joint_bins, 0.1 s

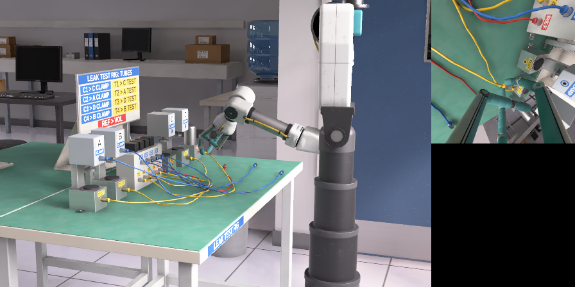R joints -7 8 9 118 -12 -77 31, 485 -473 83, 52 -41 -75, 60 -45 66, 37, tips 0 53 154, 10 3 198, -11 4 199. Torso joints 467. Base. Camera -22 1854 562, 19 -96 -18, -98 -20 0

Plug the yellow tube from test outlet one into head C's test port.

129 135 128 125 144 132 118 33 128 128 128 128 128 128 128 128 128 128 128 128 128
